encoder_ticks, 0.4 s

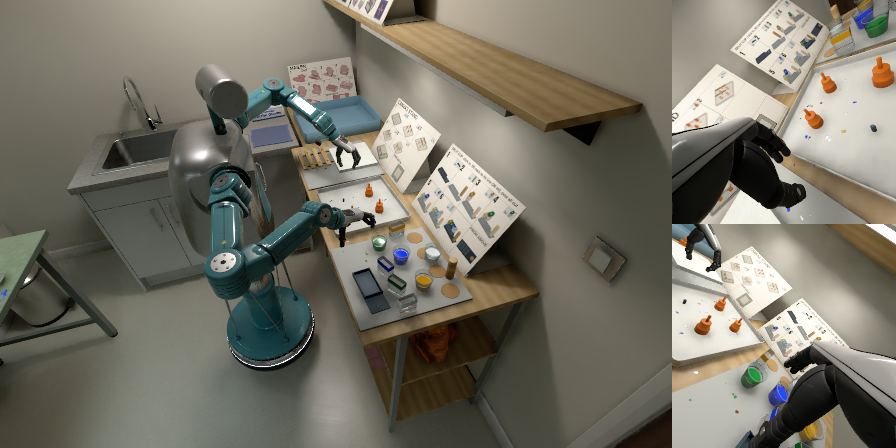R joints 114 101 -109 135 71 -45 21, 402 -345 1072, 19 7 -98, 92 33 21, 96, tips 15 -12 123, 21 106 124, 4 106 125. L joints 106 46 -114 107 66 -43 44, 527 170 1005, 0 2 -100, -88 48 1, 44, tips 15 -18 125, 21 -76 126, 4 -77 126. Torso joints 353. Base. Camera 169 -1118 1832, 16 73 -66, 96 -27 -6
3343,3193,806,3582,2856,1537,2292,96,15,-12,123,21,106,124,4,106,125,3251,2577,755,3261,2801,1557,2546,44,15,-18,125,21,-76,126,4,-77,126,353,0,0,2048

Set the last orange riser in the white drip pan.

3344,3193,806,3582,2856,1536,2293,96,15,-12,123,21,106,124,4,106,125,3269,2687,731,3186,2902,1594,2390,44,15,-17,125,21,-76,126,4,-77,126,353,0,0,2048
